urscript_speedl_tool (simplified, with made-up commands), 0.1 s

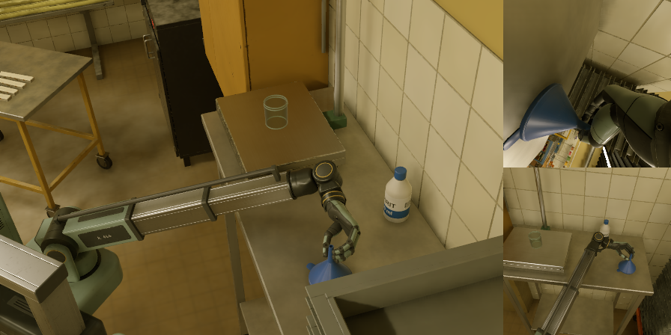R 121 1212 1076, -50 26 -82, 85 0 -52, 14, tips 15 30 124, 21 61 124, 4 57 126, -13 56 122. Camera 1302, -4 65 76, 100 7 0

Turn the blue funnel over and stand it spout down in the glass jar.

speedl(in_tool([-0.078, -0.001, -0.020, 0.00, 0.00, 0.00]), a=5)
rq_move(255)
set_thumb([0.000, 0.000, 0.000])
set_index([0.000, 0.000, 0.000])
set_middle([-0.001, -0.027, -0.001])
set_ring([0.000, 0.000, 0.000])
